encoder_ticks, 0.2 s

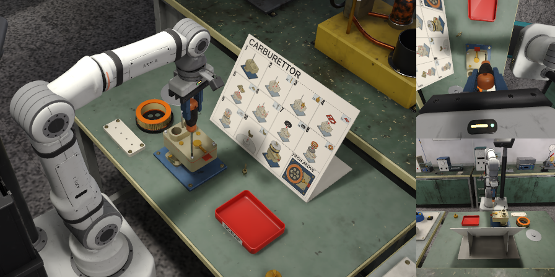R joints -6 -12 110 0 83 84, 384 34 284, -1 0 -100, -98 -21 1, 31. Torso joints 352. Base. Camera -184 -829 1292, 40 55 -73, 81 -58 0
1979,1916,3294,2048,2989,3000,31,352,0,0,2048

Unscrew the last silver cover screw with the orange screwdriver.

1978,1913,3303,2046,2980,3224,0,352,0,0,2048
